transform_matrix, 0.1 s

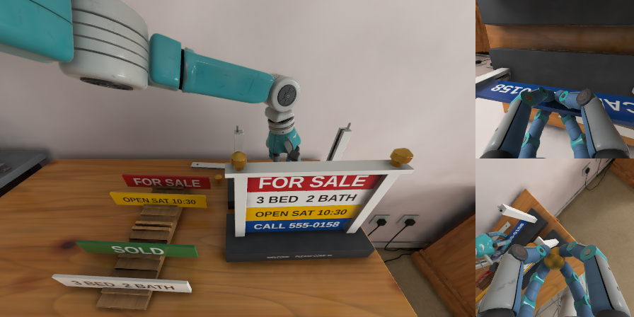R 457 -177 335, 44 11 -89, -81 -38 -44, 21, tips 0 -17 123, 17 0 123, 0 18 123, -17 0 123. L 549 79 114, 11 -21 -97, -95 25 -16, 5, tips 0 9 122, 9 0 123, 0 -9 123, -10 0 122. Base. Head 26 37. Camera 154 38 428, 72 35 -60, 44 -90 0
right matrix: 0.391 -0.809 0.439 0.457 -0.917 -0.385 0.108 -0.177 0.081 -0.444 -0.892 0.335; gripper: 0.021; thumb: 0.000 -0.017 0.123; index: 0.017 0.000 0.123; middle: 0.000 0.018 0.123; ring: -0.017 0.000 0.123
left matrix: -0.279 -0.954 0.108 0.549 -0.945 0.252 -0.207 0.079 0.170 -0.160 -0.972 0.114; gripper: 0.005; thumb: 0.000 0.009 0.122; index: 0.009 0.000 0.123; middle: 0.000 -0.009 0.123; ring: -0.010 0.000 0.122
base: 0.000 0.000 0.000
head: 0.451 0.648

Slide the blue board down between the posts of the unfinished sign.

right matrix: 0.391 -0.809 0.440 0.456 -0.917 -0.384 0.108 -0.177 0.081 -0.445 -0.892 0.336; gripper: 0.006; thumb: 0.000 -0.007 0.118; index: 0.002 -0.003 0.115; middle: -0.001 0.001 0.114; ring: -0.002 -0.003 0.116
left matrix: -0.278 -0.954 0.110 0.549 -0.945 0.251 -0.210 0.078 0.173 -0.163 -0.971 0.087; gripper: 0.000; thumb: 0.000 -0.004 0.114; index: -0.014 -0.002 0.108; middle: 0.002 0.016 0.106; ring: 0.011 -0.002 0.108
head: 0.450 0.648
